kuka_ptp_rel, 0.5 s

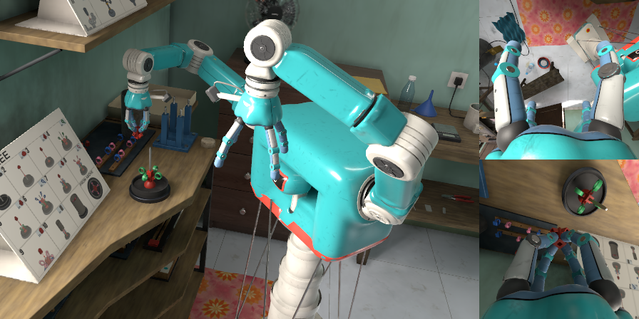R joints 92 96 -72 107 109 -97 12, 403 -435 1017, 0 -2 -100, 94 34 0, 11, tips 0 -11 124, 13 0 124, 0 13 124, -11 0 123. L joints 140 57 -92 71 -47 115 -41, 413 204 1260, 0 0 -100, 0 -100 0, 126, tips 0 73 123, 73 0 123, 0 -73 123, -73 0 123. Torso joints 355. Base. Camera 864 817 1679, -49 -72 -49, -85 51 10

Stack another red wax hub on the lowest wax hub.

R: PTP_REL {A1 4.89, A2 -7.20, A3 4.59, A4 4.43, A5 3.76, A6 -4.58, A7 3.23}
R: GRIP(0.0)
L: PTP_REL {A1 0.03, A2 -0.05, A3 0.00, A4 -0.01, A5 0.02, A6 0.00, A7 0.05}
